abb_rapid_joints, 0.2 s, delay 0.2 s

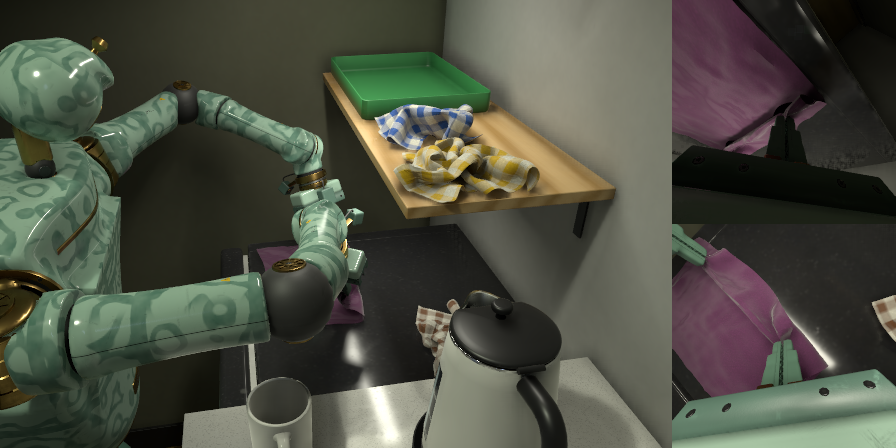R joints 105 6 -103 86 -117 62 14, 543 103 44, 27 37 -89, 82 -58 1, 2. L joints 117 60 -120 98 124 -60 -15, 556 294 44, 22 -35 -91, 87 50 1, 2. Torso joints 251. Base. Camera 348 -768 679, 18 86 -48, 98 -21 -1
T_ROB_R: MoveAbsJ [105.0,6.0,-103.5,86.3,-116.9,61.9,14.3], vmax, fine, tool0;
T_ROB_R: g_MoveTo 1.9;
T_ROB_L: MoveAbsJ [117.3,60.1,-119.6,97.6,124.2,-60.3,-15.0], vmax, fine, tool0;
T_ROB_L: g_MoveTo 1.6;
Set_torso [250.7];
Set_base [0.0,0.0,0.0];

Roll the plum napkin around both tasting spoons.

T_ROB_R: MoveAbsJ [104.8,6.2,-104.0,88.2,-118.2,61.6,16.5], vmax, fine, tool0;
T_ROB_R: g_MoveTo 2.1;
T_ROB_L: MoveAbsJ [117.2,61.5,-119.9,99.8,122.5,-59.7,-14.1], vmax, fine, tool0;
T_ROB_L: g_MoveTo 1.3;
Set_base [0.2,0.0,0.0];
